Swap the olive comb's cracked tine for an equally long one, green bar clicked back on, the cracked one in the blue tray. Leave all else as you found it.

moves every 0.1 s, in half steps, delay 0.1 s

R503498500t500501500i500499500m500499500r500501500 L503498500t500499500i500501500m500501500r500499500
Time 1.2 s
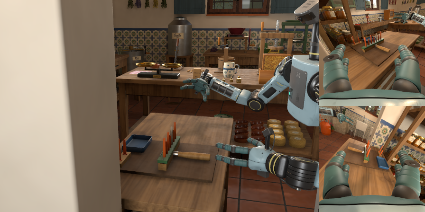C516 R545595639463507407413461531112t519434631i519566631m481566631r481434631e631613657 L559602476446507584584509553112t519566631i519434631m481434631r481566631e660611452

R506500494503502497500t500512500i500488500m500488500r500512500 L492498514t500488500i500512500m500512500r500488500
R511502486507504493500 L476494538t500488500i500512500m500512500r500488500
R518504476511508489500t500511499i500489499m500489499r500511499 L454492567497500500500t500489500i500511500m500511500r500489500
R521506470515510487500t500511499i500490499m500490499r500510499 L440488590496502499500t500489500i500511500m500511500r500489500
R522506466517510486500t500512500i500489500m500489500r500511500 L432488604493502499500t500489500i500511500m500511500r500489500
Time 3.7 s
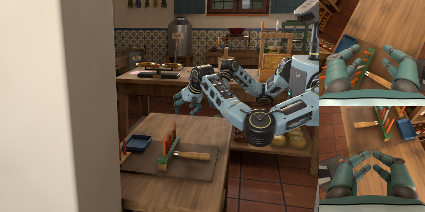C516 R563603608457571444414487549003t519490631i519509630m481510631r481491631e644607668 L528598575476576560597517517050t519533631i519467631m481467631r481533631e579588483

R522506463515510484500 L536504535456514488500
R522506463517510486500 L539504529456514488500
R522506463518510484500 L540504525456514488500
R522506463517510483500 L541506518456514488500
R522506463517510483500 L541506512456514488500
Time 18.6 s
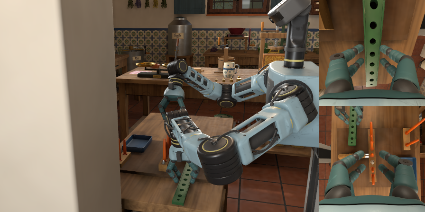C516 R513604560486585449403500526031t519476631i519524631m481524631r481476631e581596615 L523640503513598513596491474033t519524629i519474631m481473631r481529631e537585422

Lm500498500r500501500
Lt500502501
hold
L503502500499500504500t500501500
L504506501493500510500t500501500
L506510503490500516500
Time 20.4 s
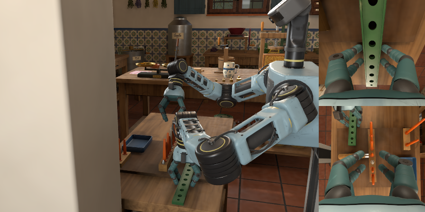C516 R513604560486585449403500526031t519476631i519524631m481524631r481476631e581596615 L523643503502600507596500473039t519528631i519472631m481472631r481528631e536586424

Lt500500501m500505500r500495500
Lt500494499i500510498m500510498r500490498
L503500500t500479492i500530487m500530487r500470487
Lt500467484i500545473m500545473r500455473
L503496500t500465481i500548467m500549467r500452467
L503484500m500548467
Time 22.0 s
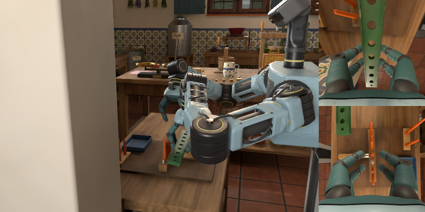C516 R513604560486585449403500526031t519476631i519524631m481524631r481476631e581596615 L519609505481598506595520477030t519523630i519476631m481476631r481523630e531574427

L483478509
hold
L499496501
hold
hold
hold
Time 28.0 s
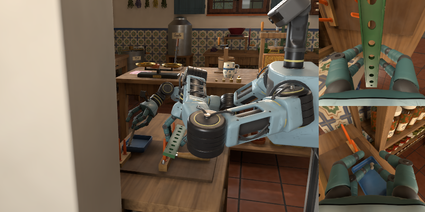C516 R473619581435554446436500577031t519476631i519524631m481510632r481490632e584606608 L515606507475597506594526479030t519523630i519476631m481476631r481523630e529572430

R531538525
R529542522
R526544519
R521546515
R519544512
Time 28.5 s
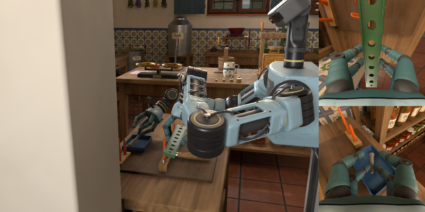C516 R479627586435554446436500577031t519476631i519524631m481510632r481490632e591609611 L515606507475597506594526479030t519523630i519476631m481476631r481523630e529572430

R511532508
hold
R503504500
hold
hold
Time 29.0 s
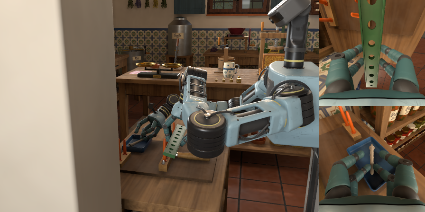C516 R481633588435554446436500577031t519476631i519524631m481510632r481490632e593611611 L515606507475597506594526479030t519523630i519476631m481476631r481523630e529572430

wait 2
Rm500499500r500501500
R501500499m500500499r500500499
R501502499t500498500i500502500m500502500r500498500
R501500499t500495500i500505500m500504500r500496500
R501486499t500497500i500503500m500504500r500496500
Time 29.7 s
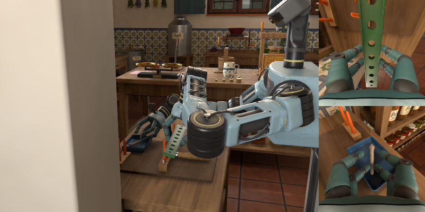C516 R481634588435554446436500577032t519476631i519524631m481511632r481489632e593611611 L515606507475597506594526479030t519523630i519476631m481476631r481523630e529572430

R501464496501502499500t500502500i500499500m500510500r500490500
R497436489506506491500i500497500m500511499r500489499
R493414479511512486500
R485398463514516480500
R478392448515520476500
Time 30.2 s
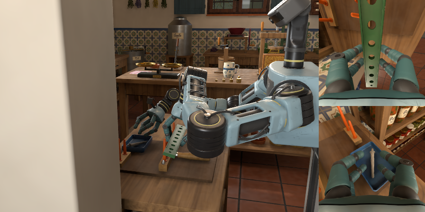C516 R480625586436558450439501579033t519476631i519525631m481523631r481478631e591608612 L515606507475597506594526479030t519523630i519476631m481476631r481523630e529572430

R468408424515520476500
R461432403514520477500
R455456386512518481500
R452468380511516483500m500499500
R452476378510514484500
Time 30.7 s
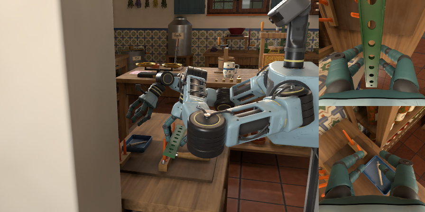C516 R473609571441573465450502587032t519476631i519524631m481525631r481476631e575598606 L515606507475597506594526479030t519523630i519476631m481476631r481523630e529572430

R452478378510514484500
R453480376510512484500
R455482383510512484500
R465494404508510489500
R477508432507508493500
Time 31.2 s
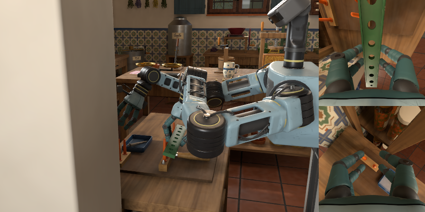C516 R463605548447581475459501591032t519476631i519524631m481524631r481476631e559584584 L515606507475597506594526479030t519523630i519476631m481476631r481523630e529572430

R490512462
R496510482501502499500 Lt500469485i500549465m500548465
hold
R501502499
hold
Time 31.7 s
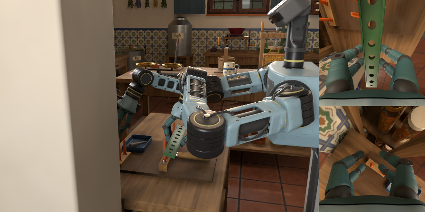C516 R458606536451585481463500593032t519476631i519524631m481524631r481476631e555577573 L515606507475597506594526479030t519523630i519476631m481476631r481523630e529572430

hold
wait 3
R504498501
R506498503
hold
hold
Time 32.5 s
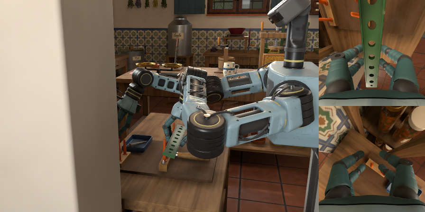C516 R458606536450585480463500593032t519476631i519524631m481524631r481476631e555578573 L515606507475597506594526479030t519523630i519476631m481476631r481523630e529572430

hold
hold
R506512503
R507528501
R507542501
R507546501
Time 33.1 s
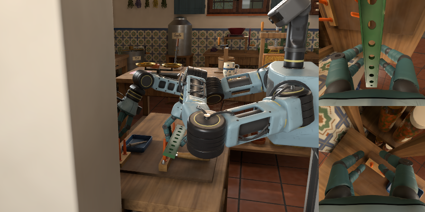C516 R458608536450585480463500593032t519476631i519524631m481524631r481476631e556579574 L515606507475597506594526479030t519523630i519476631m481476631r481523630e529572430

R504544501
R504540501
R504526501
hold
hold
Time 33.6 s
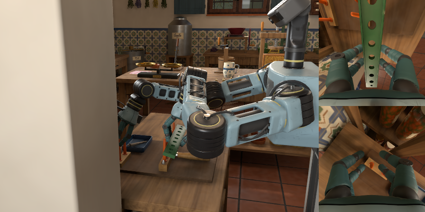C516 R459618536450585480463500593032t519476631i519524631m481524631r481476631e557584574 L515606507475597506594526479030t519523630i519476631m481476631r481523630e529572430

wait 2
Rm500491501r500509501
hold
Rm500490501r500509501
Rm500490499r500511499
hold
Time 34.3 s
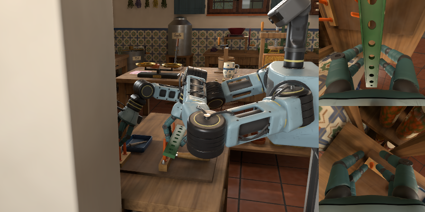C516 R459618536450585480463500593032t519476631i519524631m481516632r481483632e557584574 L515606507475597506594526479030t519523630i519476631m481476631r481523630e529572430

hold
Rm500495499r500505499
Rm500492498r500508498
Rm500490497r500510497
Rm500488496r500512496
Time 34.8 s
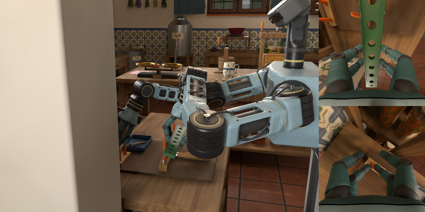C516 R459618536450585480463500593032t519476631i519524631m481511632r481489632e557584574 L515606507475597506594526479030t519523630i519476631m481476631r481523630e529572430

Rm500486495r500514495
Rm500485494r500516494
hold
hold
R503476500
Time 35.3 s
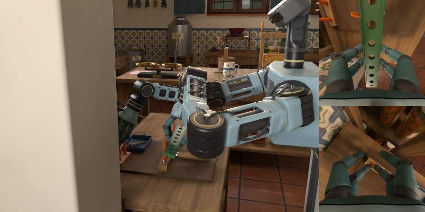C516 R459618536450585480463500593032t519476631i519524631m481510632r481490633e557584574 L515606507475597506594526479030t519523630i519476631m481476631r481523630e529572430

R507452501e492476506
R524436501500492500500e496482524
R550438504500480500500
R575452509499468499500
R592470514499458499500
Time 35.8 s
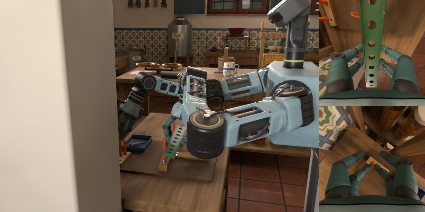C516 R462609536451585479459499591032t519476631i519524631m481510632r481490633e557582578 L515606506475597506594526479030t519523630i519476631m481476631r481523630e529572430

R595484526499452499500
R588492536500450500500
R578496549501450499500
R571498556501450499500
R566500559500450497500
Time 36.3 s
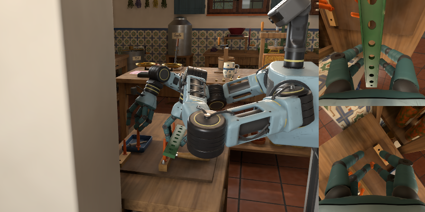C516 R480605541460584464432499574032t519476631i519524631m481510632r481490633e564591592 L515606507475597506594526479030t519523630i519476631m481476631r481523630e530572430

R564500560499450499500
R564500560499450499500
R567500560500450497500
R573498557501450499500
R578500551501452499500
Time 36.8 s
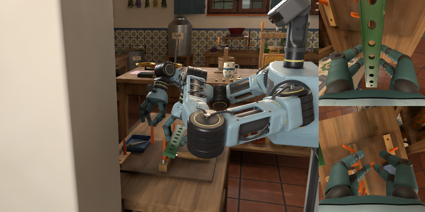C516 R492605552474584453413499548032t519476631i519524631m481510632r481490633e570594603 L515606507475597506594526479030t519523630i519476631m481476631r481523630e530572430

R584500531500464500500
R584504512499478499500
R564516501
R541528498
R518528498
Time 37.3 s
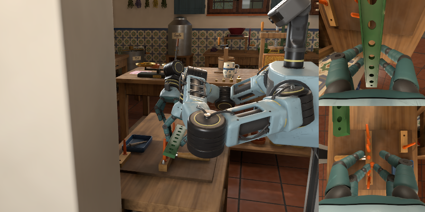C516 R510606559487584448403499524032t519476631i519524631m481510632r481490633e579598611 L515606507475597506594526479030t519523630i519476631m481476631r481523630e530572430

R510520498
hold
hold
R503500500
hold
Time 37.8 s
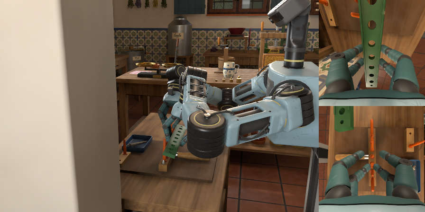C516 R512610558488584448403500523032t519476631i519524631m481510632r481490633e581600611 L515606507475597506594526479030t519523630i519476631m481476631r481523630e530572430

hold
Lt500469486i500548464r500453470
hold
R500498497
hold
hold
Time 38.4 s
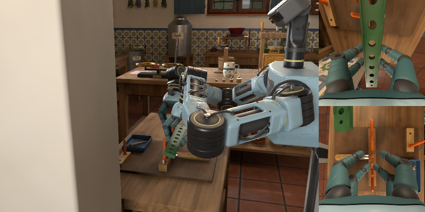C516 R512610558488584448403500523032t519476631i519524631m481510632r481490633e581600611 L515606507475597506594526479030t519524630i519477630m481477631r481524631e529572430

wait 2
R503504500
R503508503
R503510503
R501510501
R503510500
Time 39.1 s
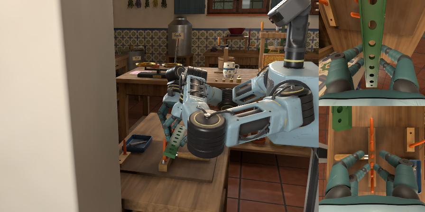C516 R512611558488584448403500523032t519476631i519524631m481510632r481490633e582601611 L515606507475597506594526479030t519524630i519477630m481477630r481524631e530572430

R503510500
R503508500
hold
hold
hold
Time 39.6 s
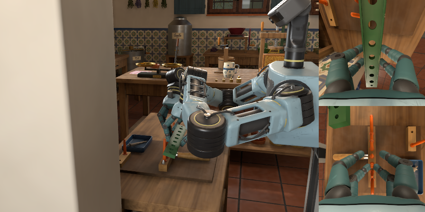C516 R512613558488584448403500523032t519476631i519524631m481510632r481490633e582602611 L515606507475597506594526479030t519524630i519477630m481477630r481524631e530572430

hold
R501508499
R503516500
R503516500
hold
hold
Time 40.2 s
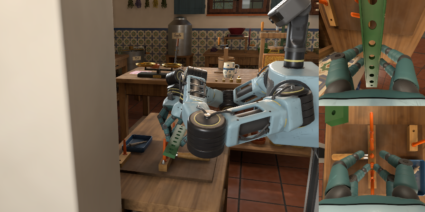C516 R512615558488584448403500523032t519476631i519524631m481510632r481490633e583602611 L515606507475597506594526479030t519524630i519477630m481477630r481524631e530572430

hold
R501502499m500499499r500501499
R501500499m500499500r500499500
R500480497t500498500i500502500m500502500r500498500
R503454497t500495500i500505500m500504500r500496500
R507430501500502500500t500496500i500504500m500505500r500496500
R521422510503504500500t500501500i500499500m500507499r500494499e490460524
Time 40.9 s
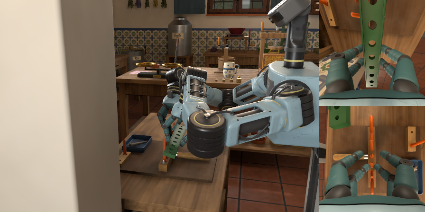C516 R512611558488585448403500523037t519473631i519527631m481513633r481487633e582601611 L515606507475597506594526479030t519524630i519477630m481477630r481524631e529572430

R551434528503512500500t500504500i500497500m500512499r500488499e525464552
R583454547503522500500m500509499r500490499e562478569 L503498506
R607470559501528499500r500494499e593492574 L499498533499500496500
R617478566503530497500m500502499 L495498565498502490500e474486570
R618480568503530497500 L490500599497502486500e467476597
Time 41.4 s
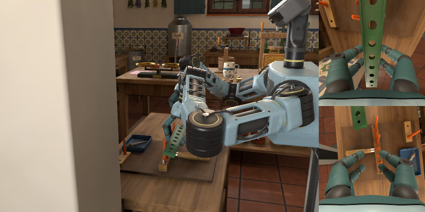C516 R523600565482585451406499534032t519476631i519525631m481524632r481476632e589596621 L515606508475597506594525479030t519524630i519477630m481477630r481524631e529572431

R614482566503528497500 L486502620496500482500e469476621
R601484557503524497500 L485500630497500480500
R585488544503520497500 L486500635495500479500
R557492528501514496500m500499500 L486500635497500480500
R533496515 L486502629497500480500
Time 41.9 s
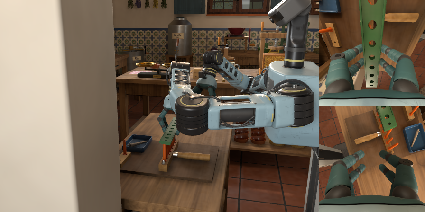C516 R545596578473586457415499552032t519476631i519524631m481525631r481476631e615591633 L513606532489599502597512478030t519524630i519477630m481477630r481524631e524568456

L487512602498500484500
L491522569
L498522537501502496500i500547465r500453468
L500514517
hold
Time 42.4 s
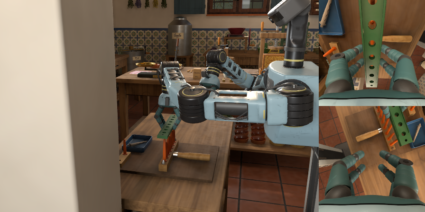C516 R549596580473587458416500555032t519476631i519524631m481524631r481476631e620589634 L511609553500600499597500477030t519524630i519477630m481477630r481524631e527567479

hold
hold
hold
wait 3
R501498496 L501498496
hold
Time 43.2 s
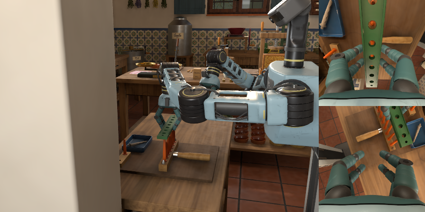C516 R549596580473587458416500555032t519476631i519524631m481524631r481476631e620589634 L511610554500600500597500477030t519524630i519477630m481477630r481524631e527568480

hold
L501498496
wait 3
L504514499500498500500
L504532499
L504556499
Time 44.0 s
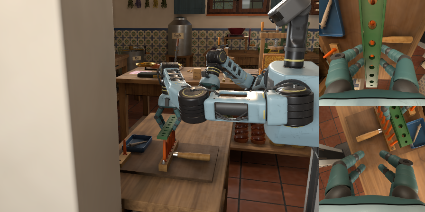C516 R549596579473587458416500555032t519476631i519524631m481524631r481476631e620589634 L511610553500600500597500477030t519524630i519477630m481477630r481524631e527568479

L503570497
L503582497e503532497
L503584497
L503572497
L503552497
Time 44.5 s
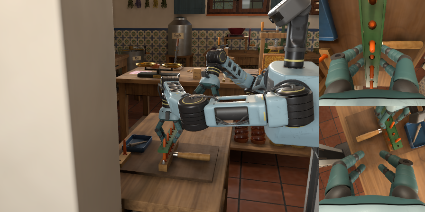C516 R549596579473587458416500555032t519476631i519524631m481524631r481476631e620589634 L511623553500600500597500478030t519524630i519477630m481477630r481524631e528574479

L503532497
L503516497
L501508499
hold
hold
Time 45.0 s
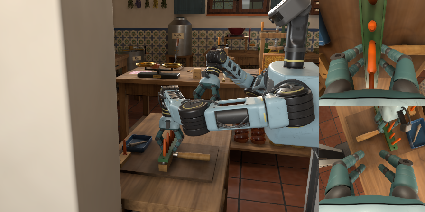C516 R549596580473587458416500555032t519476631i519524631m481524631r481476631e620589634 L511633553500600500597500478030t519524630i519477630m481477630r481524631e529578479

hold
L503506497
L503516497
L501522496
L501524496
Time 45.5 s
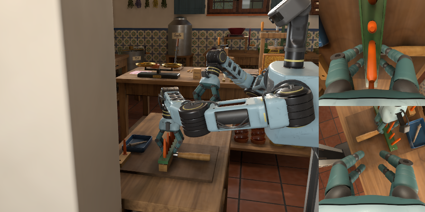C516 R549596579473587458416500555032t519476631i519524631m481524631r481476631e620589634 L511635554500600500597500478030t519524630i519477630m481477630r481524631e529578479

L500524497
L500526497t500466482i500547468m500547468
L500526497
R499500499
hold
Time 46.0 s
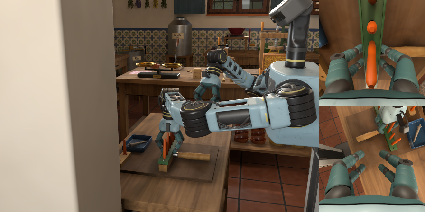C516 R549596579473587458416500555032t519476631i519524631m481524631r481476631e620589634 L511635554499600500597501477030t519523630i519476630m481477630r481523630e529579479

hold
L500512497
L500502497
L500492497
L501486496
L501482496
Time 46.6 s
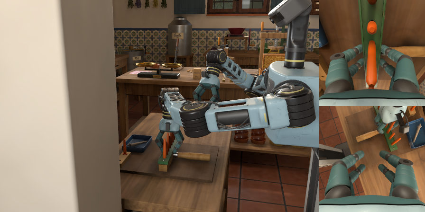C516 R549596580473587458416500555032t519476631i519524631m481524631r481476631e619590634 L511635554500600500597500477030t519523630i519476630m481476630r481523630e529579479

L503480497
hold
hold
hold
hold
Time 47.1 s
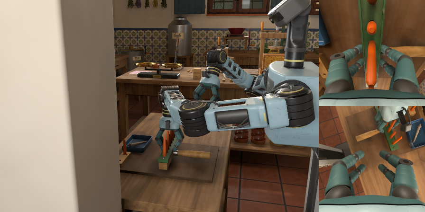C516 R549596579473587458416500555032t519476631i519524631m481524631r481476631e620589634 L511633553500600500597500478030t519523630i519476630m481476630r481523630e529578479

L503500497
L503504497
L503508497
L500508497
hold
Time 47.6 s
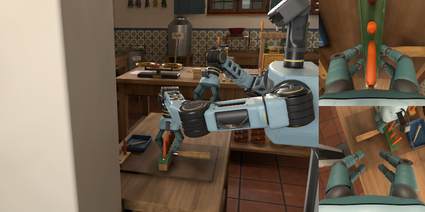C516 R549596579473587458416500555032t519476631i519524631m481524631r481476631e620589634 L511634554500600500597500478030t519523630i519476630m481476630r481523630e529579478

L503502497
L503498497
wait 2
Lt500482493i500528488m500528488r500472488
L503494497t500501500i500501500m500499500r500499500
Lt500502500i500498500m500498500r500502500
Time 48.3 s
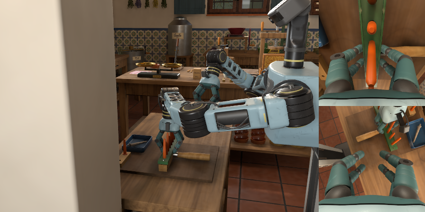C516 R549596579473587458416500555032t519476631i519524631m481524631r481476631e620589634 L511635553500600500597500478031t519524630i519476630m481476631r481524630e529579479

L503488497t500504500i500496500m500496500r500504500
L501468499t500510500i500490500m500490500r500510500
L500444497t500518501i500482500m500482500r500518500
L500422497t500514501i500486500m500486500r500515500e493460504
L501406496r500509500
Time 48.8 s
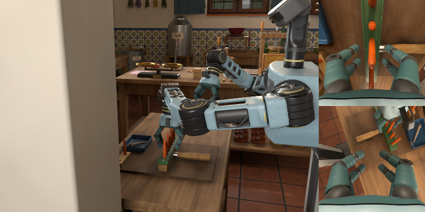C516 R549596579473587458416500555032t519476631i519524631m481524631r481476631e620589634 L511628553500600500597500478060t519539631i519462631m481462631r481537631e528577478

L503398497i500497500
L504396496500500503500
L504402490502500513500
L507408484505500524500
L510418476506500534500
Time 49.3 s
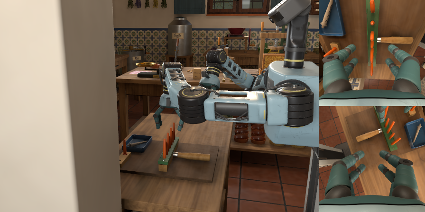C516 R549596580473587458416500555032t519476631i519524631m481524631r481476631e620589634 L511608553496600501597504477069t519543631i519457631m481457631r481542631e527568478

L511426474508500538500e491460461
L511436474508500538500
L511446477508500535500
L507462484505500524500
L504480490
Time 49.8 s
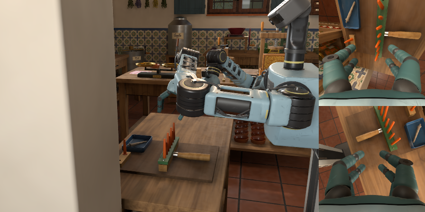C516 R549596580473587458416500555032t519476631i519524631m481524631r481476631e619590634 L512593548469595507593531479069t519543631i519457631m481457631r481542631e525560471

L501492496501500504500
hold
hold
L501500496
hold
hold
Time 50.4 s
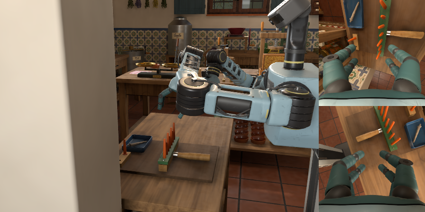C516 R549596579473587458416500555032t519476631i519524631m481524631r481476631e619590634 L512592548466594508591535479069t519543631i519457631m481457631r481542631e525558469

hold
hold
hold
hold
hold
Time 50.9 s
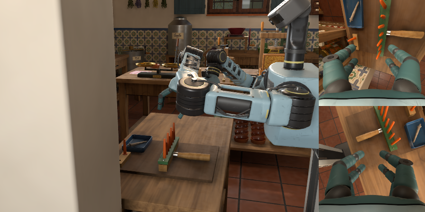C516 R549596579473587458416500555032t519476631i519524631m481524631r481476631e619590634 L512592548466594508591535479069t519543631i519457631m481457631r481542631e525558469

hold
hold
hold
hold
hold
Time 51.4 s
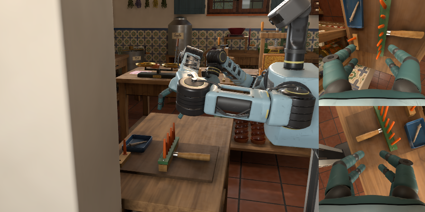C516 R549596579473587458416500555032t519476631i519524631m481524631r481476631e619590634 L512592548466594508591535479069t519543631i519457631m481457631r481542631e525558469

done
